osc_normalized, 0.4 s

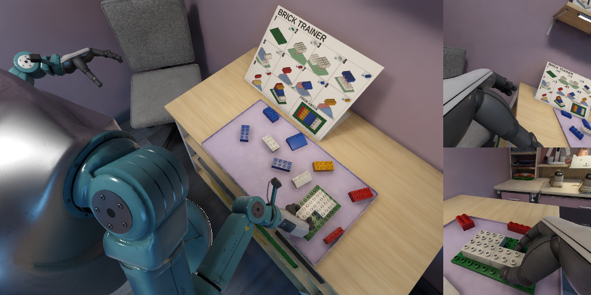R 239 -519 28, 60 -28 -75, -42 -91 0, 21, tips 18 21 124, 15 70 125, 6 45 64. L 386 232 221, 5 -91 -41, -100 -2 -8, 96, tips 15 12 123, 21 -106 124, 4 -106 125. Base. Camera 22 -382 748, 41 24 -88, 41 -91 -5

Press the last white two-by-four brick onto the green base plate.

[0.110, 0.134, 0.213, -0.012, -0.005, -0.027, 0.06, -0.011, -0.083, 0.000, 0.000, 0.088, 0.000, 0.000, -0.005, 0.050, 0.000, 0.000, 0.000, 0.000, 0.000, 0.000, -1.00, 0.000, 0.000, 0.000, 0.000, 0.000, 0.000, 0.000, 0.000, 0.000, 0.000, 0.000, 0.000]
